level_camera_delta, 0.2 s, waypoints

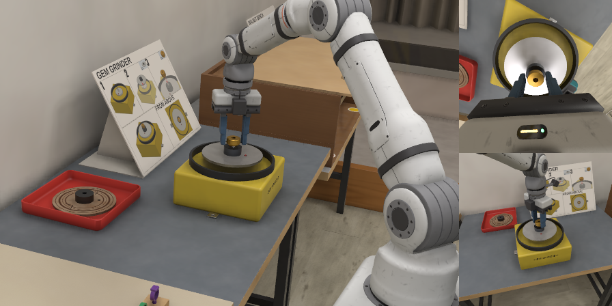R 52 622 1620, 0 100 -1, 98 0 18, 41. Camera 1597, 3 38 93, 100 -7 0

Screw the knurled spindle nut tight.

R500499500501486500461
